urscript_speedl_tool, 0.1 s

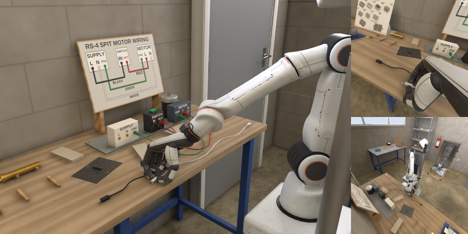R -75 559 854, -25 90 -35, -80 1 59, 0, tips 25 49 154, 26 80 157, 9 62 105, -14 57 94, -30 56 84. Base. Camera 1407, 0 36 93, 100 1 0

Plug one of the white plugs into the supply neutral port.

speedl(in_tool([0.000, 0.000, 0.000, 0.00, 0.00, 0.00]), a=5)
rq_move(255)
set_thumb([0.010, 0.048, -0.021])
set_index([0.008, -0.030, -0.021])
set_middle([0.000, -0.010, -0.040])
set_ring([0.000, 0.000, -0.020])
set_little([0.002, -0.007, -0.032])
set_base([0.000, 0.000, 0.00])
